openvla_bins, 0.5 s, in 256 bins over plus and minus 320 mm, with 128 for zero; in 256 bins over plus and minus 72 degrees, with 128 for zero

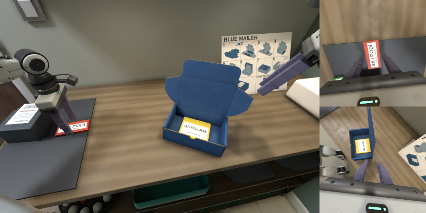R 316 -59 429, -36 54 76, 60 -50 63, 39. L -356 69 569, 0 75 67, 25 64 -72, 71. Base. Head 20 42. Camera 472, 0 -74 -67

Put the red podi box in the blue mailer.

128 128 128 128 128 128 79 128 133 132 128 128 128 142 128 128 128 128 128
